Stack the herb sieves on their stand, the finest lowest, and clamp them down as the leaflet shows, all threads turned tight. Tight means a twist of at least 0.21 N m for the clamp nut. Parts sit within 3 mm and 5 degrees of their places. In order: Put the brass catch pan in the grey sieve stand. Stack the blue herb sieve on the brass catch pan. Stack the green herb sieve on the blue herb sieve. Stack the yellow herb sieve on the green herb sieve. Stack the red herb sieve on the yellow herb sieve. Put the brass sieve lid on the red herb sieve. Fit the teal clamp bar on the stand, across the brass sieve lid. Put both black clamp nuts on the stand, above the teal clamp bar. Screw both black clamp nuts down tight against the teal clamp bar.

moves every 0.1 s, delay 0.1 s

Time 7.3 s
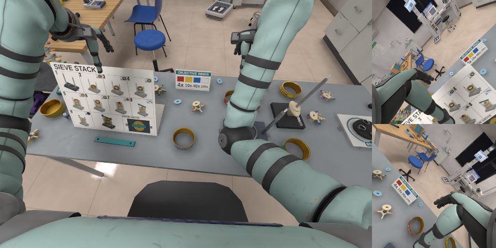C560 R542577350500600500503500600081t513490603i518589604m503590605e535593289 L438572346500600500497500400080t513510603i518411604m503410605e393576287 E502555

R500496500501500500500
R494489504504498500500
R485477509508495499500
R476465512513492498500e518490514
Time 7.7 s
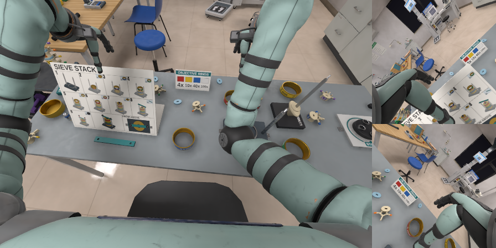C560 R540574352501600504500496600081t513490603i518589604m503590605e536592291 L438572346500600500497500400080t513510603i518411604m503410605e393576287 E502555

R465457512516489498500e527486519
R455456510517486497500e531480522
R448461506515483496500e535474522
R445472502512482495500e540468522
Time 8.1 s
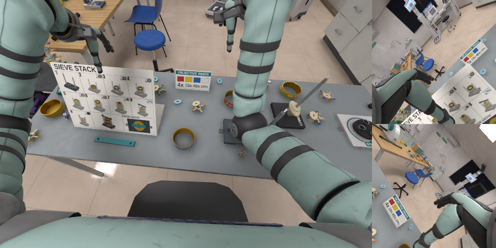C560 R526558357503597524485476596081t513490603i518589604m503590605e544586297 L438572346500600500497500400080t513510603i518411604m503410605e393576287 E502555

R449489499508482494500e544463520
R461508500502485493500e547459516
R479525504495490493500e548455511
R501537509490496495500e548454505
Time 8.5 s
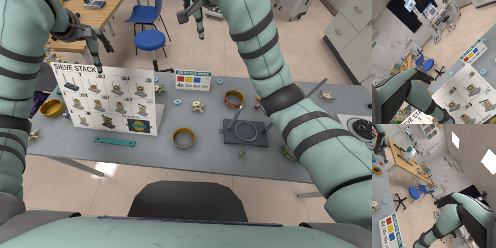C560 R504553359506593537459469586081t513490603i518589604m503590605e562570306 L438572346500600500497500400080t513510603i518411604m503410605e393576287 E502555

R524541515488503498500e549455498
R544539519486510500500e546455492
R559534520486515503500e541458488
R567526519488518506500e538463484
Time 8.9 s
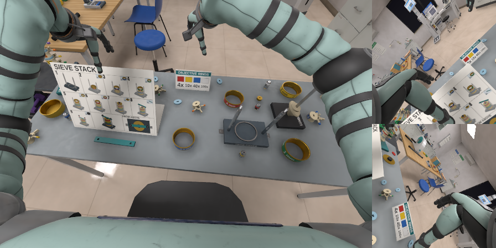C560 R511571365513597520461486591081t513490603i518589604m503590605e582550306 L438572346500600500497500400080t513510603i518411604m503410605e393576287 E502555

R568518515491520508500e532468483
R563511512494519508500e526474483
R553506508496516507500e521484485
R540502504497512505500e514489489
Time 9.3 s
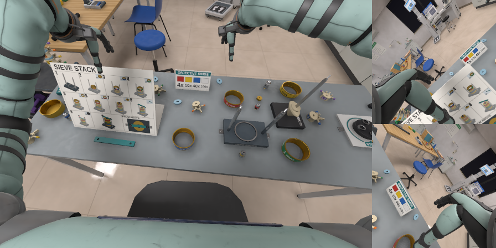C560 R542581373504600502493498600081t513490603i518589604m503590605e599534297 L438572346500600500497500400080t513510603i518411604m503410605e392576287 E502555

R524500502498508503500e507495494
R509498501e501496498
R502499499 L500499498
hold
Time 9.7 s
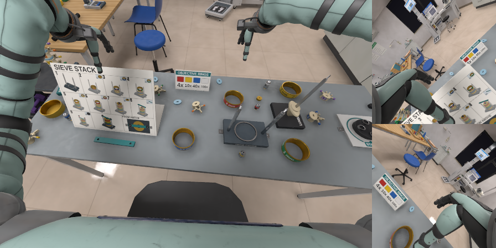C560 R551582374500600500503500600081t513490603i518589604m503590605e601532295 L438572346500600500497500400080t513510603i518411604m503410605e393576287 E502555

hold
hold
hold
R500498498
R500497497
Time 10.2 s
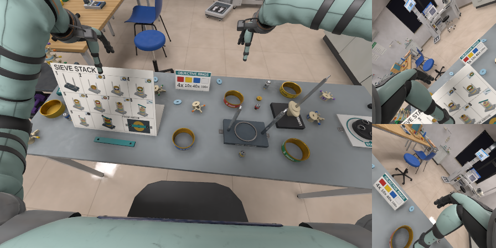C560 R551582374500600500503500600081t513490603i518589604m503590605e601531295 L438573346500600500497500400080t513510603i518411604m503410605e393576287 E502555

hold
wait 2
R500498499 L500498499
Re500503501 Le500500502
Re500504501 Le499500504
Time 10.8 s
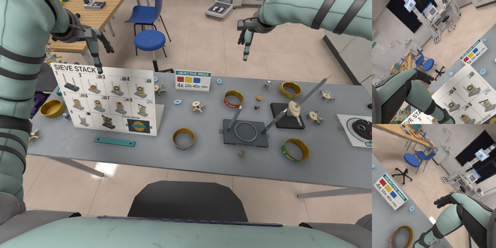C560 R551581374500600500503500600081t513490603i518589604m503590605e601531295 L437572346500600500497500400080t513510603i518411604m503410605e392576287 E502555

Re500505501 L501497498e498500505
R501497499e501506501 Le497499506
Re501508502 L500497499e497500507
R500497498e501510502 Le496500507
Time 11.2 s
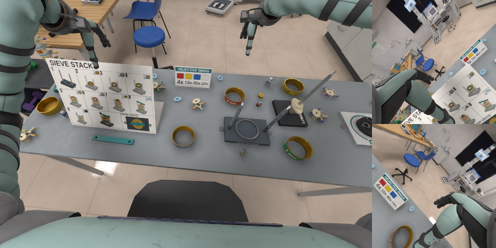C561 R551576371500600500502500600081t513490603i518589604m503590605e602528293 L438567343500600500497500400080t513510603i518411604m503410605e391570287 E502555

R500496499501500500500e501510502 Le495499508
Re501511503 Le496500508
Re501512503 Le496500508
Re501512503 Le496499508
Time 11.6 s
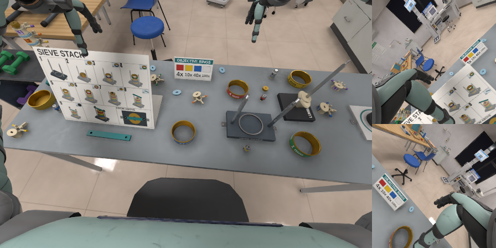C563 R551566367500600500502500600081t513490603i518589604m503590605e603524289 L437558339500600500497500400080t513510603i518411604m503410605e388560285 E502555

R500498498e501515504 Le496500508
Re501515505 Le497500508
Re500514505 Le498501508
Re500515505 Le499502507
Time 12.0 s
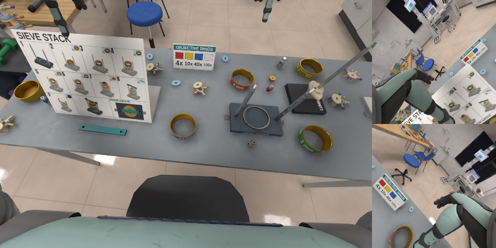C566 R551556362500600500502500600081t513490603i518589604m503590605e604518285 L437547334500600500497500400080t513510603i518411604m503410605e386550282 E502555

R501498498e500514505 Le499502506
Re499513505 Le499502506
Re498515506 Le500504507
R500499499e498514506 L500499499e501504507
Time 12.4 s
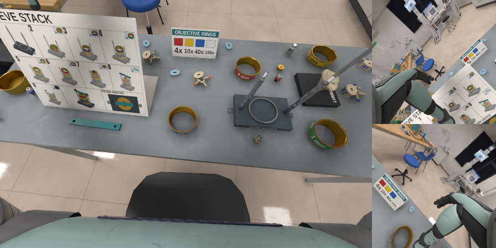C569 R551543354500600500502500600081t513490603i518589604m503590605e604513280 L437535327500600500497500400080t513510603i518411604m503410605e385537278 E502555

Re498511506 Le501504505
R500498499e498509505 Le502504504
R500498498e498506504 L501499497e502504504
R500501498e498506504
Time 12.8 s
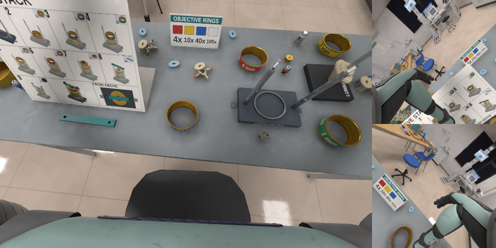C571 R551537351500600500502500600081t513490603i518589604m503590605e604510277 L437528323500600500497500400080t513510603i518411604m503410605e385532275 E502555

hold
R501500500
hold
hold
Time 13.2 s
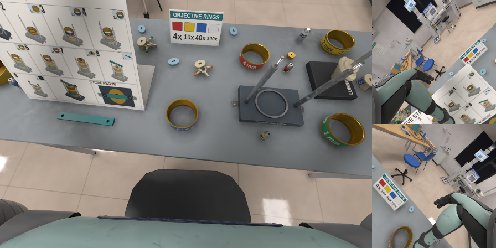C571 R551536350500600500502500600081t513490603i518589604m503590605e604510277 L437527322500600500497500400080t513510603i518411604m503410605e385531275 E502555

E499500
E486496
L500499500 E461489
E428479
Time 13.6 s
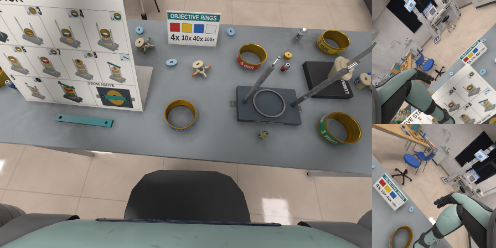C570 R544537353500600500497500600081t513490603i518589604m503590605e601510282 L432528319500600500503500400080t513510603i518411604m503410605e382531268 E499554

E397470
E373463
E360460
L501499499 E359459
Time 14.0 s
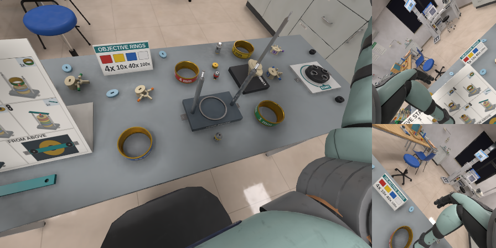C559 R481540356500600500450500587081t513490603i518589604m503590605e565513321 L399531274500600500550500413080t513510603i518411604m503410605e379534206 E470545

E371463
E395470
E427479
hold
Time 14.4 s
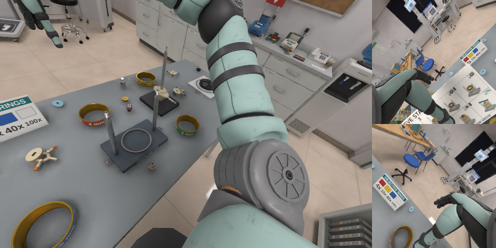C544 R424544330500600500415500552081t513490603i518589604m503590605e514518339 L391536218500600500585500447080t513510603i518411604m503410605e406539149 E441537

hold
hold
hold
hold
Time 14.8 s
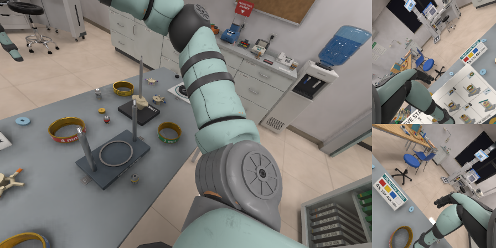C542 R418545325500600500412500547081t513490603i518589604m503590605e507519340 L392536211500600500588500453080t513510603i518411604m503410605e411540143 E438536

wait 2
E504500
E518500
E540501
E566501
E592502
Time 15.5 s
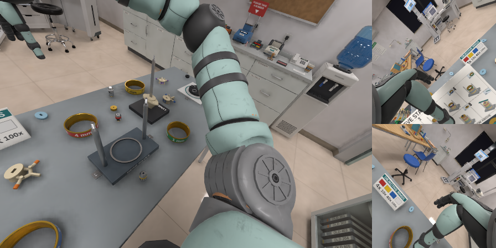C545 R433544336500600500420500559081t513490603i518589604m503590605e524518338 L390536227500600500580500440080t513510603i518411604m503410605e399539157 E446536

E616502
E636502
E652502
E664502
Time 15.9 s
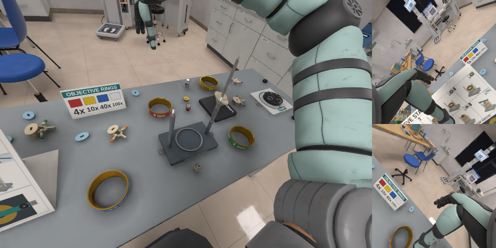C552 R500542356500600500463500593081t513490603i518589604m503590605e578516309 L406533286500600500537500407080t513510603i518411604m503410605e377537222 E478537

E671503
E673503
E669503
E660502
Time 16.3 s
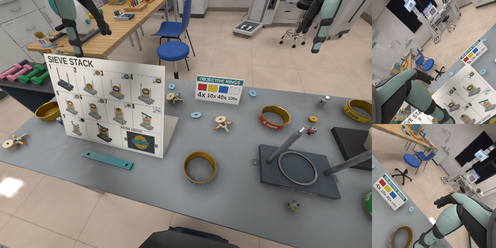C552 R586542324500600500534500594081t513490603i518589604m503590605e613516237 L470533334500600500465500406080t513510603i518411604m503410605e405537306 E522537

E646502
E627502
E605502
E579501
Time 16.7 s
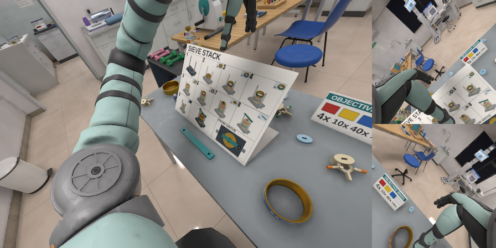C547 R623544267500600500577500563081t513490603i518589604m503590605e602517179 L528535336500600500423500437080t513510603i518411604m503410605e458539344 E553538

E551501
hold
hold
hold
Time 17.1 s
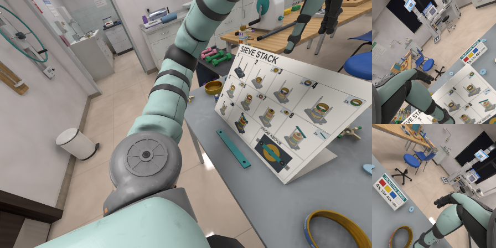C544 R629545239500600500590500544081t513490603i518589604m503590605e588519158 L551536327500600500410500456080t513510603i518411604m503410605e485540351 E566538

hold
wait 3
E493500
E473499
E442498
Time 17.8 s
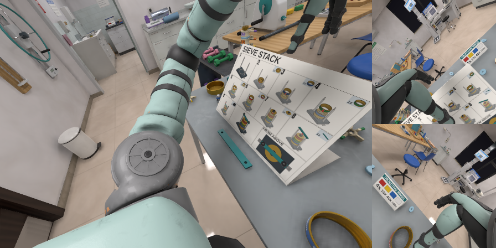C544 R629545239500600500590500544081t513490603i518589604m503590605e588519158 L551536327500600500410500456080t513510603i518411604m503410605e485540351 E566538

E409497
E381496
E363496
E357496
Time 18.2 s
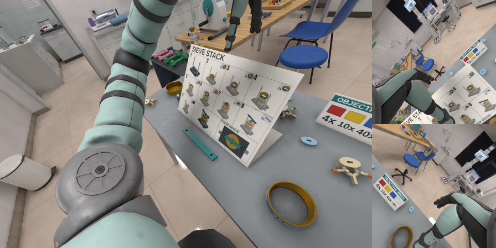C549 R614543289500600500564500577081t513490603i518589604m503590605e610517199 L508535339500600500436500423080t513510603i518411604m503410605e437538334 E542537

E362496
E379496
E407497
E442498
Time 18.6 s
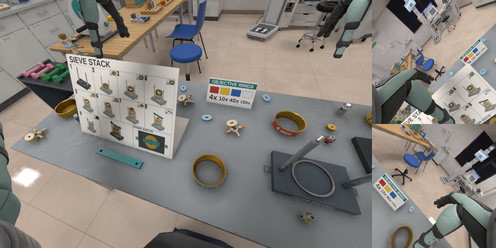C553 R563542340500600500513500599081t513490603i518589604m503590605e608516262 L447533324500600500487500401080t513510603i518411604m503410605e390537282 E508536

hold
hold
hold
hold
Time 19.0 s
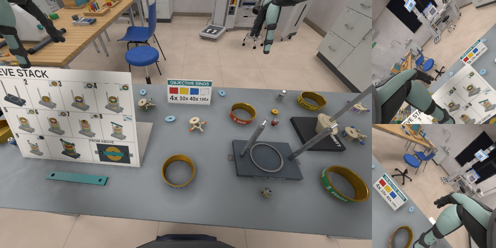C552 R546542348500600500499500600081t513490603i518589604m503590605e602516276 L434533316500600500501500400080t513510603i518411604m503410605e383537266 E500536

hold
hold
L493498504500499500500e499501499
L483498510500497500500e496501495
L474498517500495500500e495502494
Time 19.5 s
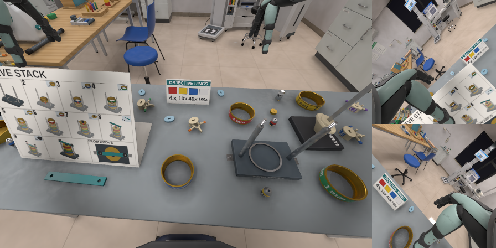C552 R546542348500600500499500600081t513490603i518589604m503590605e602516276 L431533317500600500503500400080t513510603i518411604m503410605e383537265 E500536

L466497522501494500500e497505497
L462497525501494500500e500508502
L460497526500494501500e504511508
L460497527501493501500e507512512
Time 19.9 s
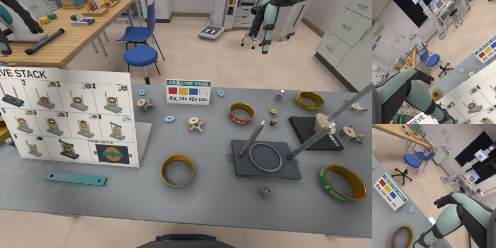C552 R546542348500600500499500600081t513490603i518589604m503590605e602516277 L416533328501600500511499401080t513510603i518411604m503410605e381538263 E500536

L460498527501493501500e509511514
L459497527501493501500e513509518
L460496526501493501500
L465497523501493501500
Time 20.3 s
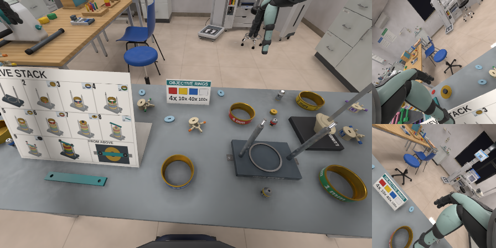C552 R546542348500600500499500600081t513490603i518589604m503590605e602516276 L397532340501600500521500402080t513510603i518411604m503410605e384542269 E500536

L471498519501494501500
L479498514
L487498508501498501500
L494498503
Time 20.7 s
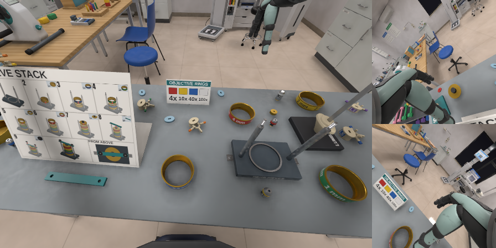C552 R546542348500600500499500600081t513490603i518589604m503590605e602516276 L385532348501600500528500404080t513510603i518411604m503410605e389541274 E500536

L499498500500499501500
hold
hold
hold
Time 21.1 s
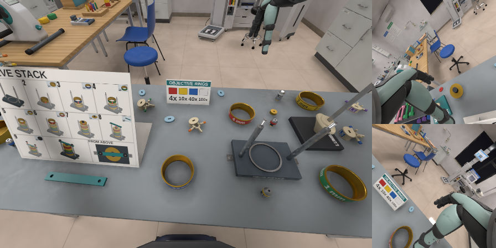C552 R546542348500600500499500600081t513490603i518589604m503590605e602516276 L384532349500600500529500404080t513510603i518411604m503410605e390540275 E500536

hold
L502498498
L502496497
hold
hold
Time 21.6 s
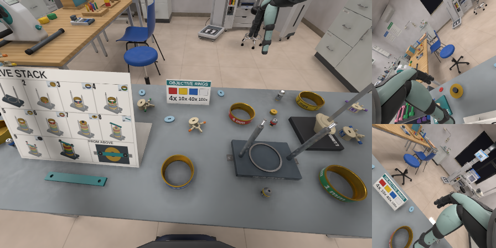C552 R546542348500600500499500600081t513490603i518589604m503590605e602516276 L384531348500600500529500404080t513510603i518411604m503410605e390540275 E500536

hold
B500502502
B500511514
B500524532
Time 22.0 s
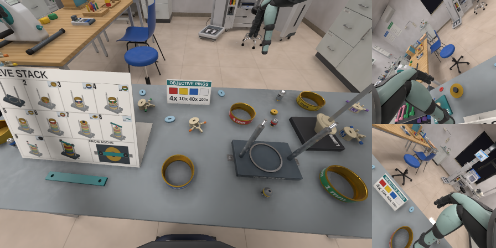C552 R546543348499600500499500600081t513490603i518589604m503590605e600516276 L384531348499600500529500404080t513510603i518411604m503410605e388540275 E500536

B500534546
B499538551
B499536547
B500525534
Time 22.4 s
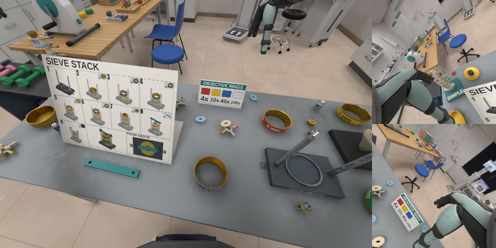C553 R546542348501600500498500600081t513490603i518589604m503590605e606515274 L384532348500600500529499404080t513510603i518411604m503410605e395540276 E500536

B500511515
L514493498
hold
hold
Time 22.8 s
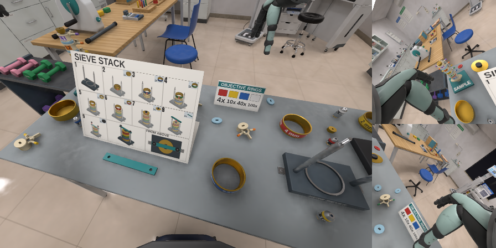C552 R547543348499600500499500600081t513490603i518589604m503590605e602516276 L385531348499600500529500404080t513510603i518411604m503410605e389540275 E500536

hold
hold
hold
hold
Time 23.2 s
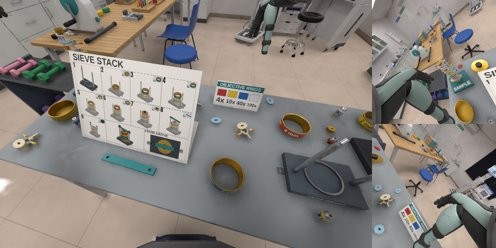C552 R546542348500600500499500600081t513490603i518589604m503590605e603516276 L384532348500600500529500404080t513510603i518411604m503410605e391540275 E500536

hold
hold
hold
Lt500503499i500496498m500498499
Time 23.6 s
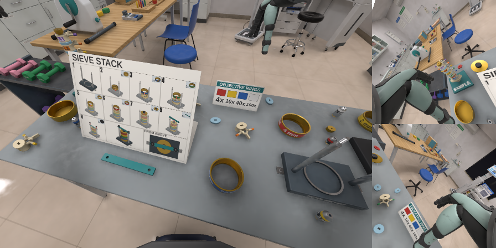C552 R546542348500600500499500600081t513490603i518589604m503590605e602516276 L384531348500600500529500404080t513510603i518411604m503410605e390540275 E500536

Lt500510495i500489494m500493496
Lt498515491i500484490m500487492
Lt500517488i500483488m500486491
Lt500511490i500487490m500487490
